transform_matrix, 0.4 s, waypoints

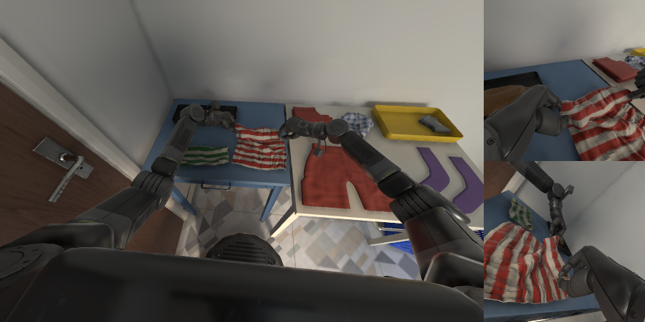R 581 -125 830, 30 38 -88, 33 82 46, 0, tips 15 38 124, 19 52 125, 7 45 62, -11 43 55, -22 42 51. L 608 79 815, -17 -65 -74, -98 16 9, 0, tips 14 -44 122, 17 -53 124, 7 -45 62, -10 -43 56, -22 -42 51. Base. Head 5 55. Camera 83 6 1373, 54 5 -84, 9 -100 0
right matrix: -0.897 0.325 0.301 0.581 0.425 0.824 0.376 -0.125 -0.125 0.465 -0.877 0.830; gripper: 0.000; thumb: 0.015 0.038 0.124; index: 0.019 0.052 0.125; middle: 0.007 0.045 0.062; ring: -0.011 0.043 0.055; little: -0.022 0.042 0.051
left matrix: -0.062 -0.983 -0.175 0.608 -0.738 0.163 -0.655 0.079 0.672 0.088 -0.735 0.815; gripper: 0.000; thumb: 0.014 -0.044 0.122; index: 0.017 -0.053 0.124; middle: 0.007 -0.045 0.062; ring: -0.010 -0.043 0.056; little: -0.022 -0.042 0.051
base: 0.000 0.000 0.000
head: 0.087 0.958

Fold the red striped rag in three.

right matrix: -0.897 0.324 0.301 0.571 0.424 0.824 0.376 -0.123 -0.126 0.465 -0.876 0.811; thumb: 0.017 0.054 0.118; index: 0.019 0.039 0.119; middle: 0.006 0.045 0.062; ring: -0.011 0.044 0.055
left matrix: -0.062 -0.983 -0.175 0.605 -0.738 0.163 -0.654 0.071 0.672 0.089 -0.736 0.802; thumb: 0.020 -0.070 0.107; index: 0.023 -0.024 0.107; middle: 0.006 -0.045 0.063; little: -0.021 -0.041 0.051
